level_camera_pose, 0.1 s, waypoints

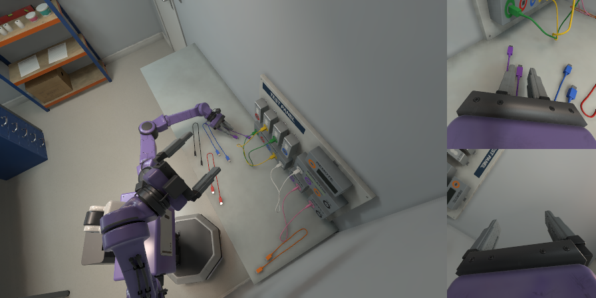R -105 450 216, 62 16 77, -50 -68 54, 94. L -99 1178 719, 74 50 -46, -52 0 -85, 28. Base. Camera 1235, -10 89 45, 99 12 0
R474612304562516577450432554094 L475795430574550454448500415028 B500500500

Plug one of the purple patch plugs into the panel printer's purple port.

R474612304561517577450433555094 L481804426574551455448500415028
